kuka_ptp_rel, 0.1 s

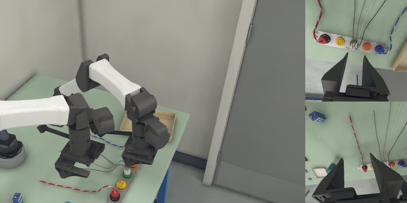R joints 43 16 87 79 88 45, 261 -64 121, -4 1 -100, 4 100 0, 75. L joints 32 48 45 85 93 28, 418 57 79, 4 3 -100, 7 100 3, 44. Camera 654 -707 955, -17 77 -62, 96 26 5

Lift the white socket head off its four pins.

L: PTP_REL {A1 0.22, A2 0.03, A3 1.76, A4 -1.59, A5 -0.24, A6 0.17}
